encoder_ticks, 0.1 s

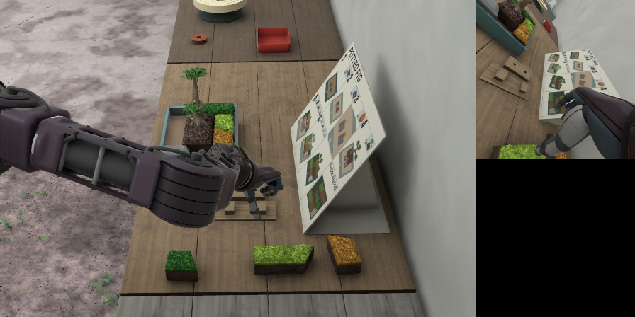R joints 68 85 -99 114 23 -39 56, 441 -392 133, 12 -26 -96, 99 11 9, 44, tips 13 1 105, 13 77 105, 5 37 63, -8 34 55, -18 33 50. Torso joints 719. Base. Camera -373 -905 957, 66 47 -59, 57 -82 -2
2821,3019,919,3344,2315,1605,2680,44,13,1,105,13,77,105,5,37,63,-8,34,55,-18,33,50,719,0,0,2048

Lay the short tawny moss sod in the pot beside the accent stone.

2814,3000,935,3246,2393,1585,2751,44,13,1,105,13,78,106,6,37,63,-8,34,55,-18,33,50,719,0,0,2048
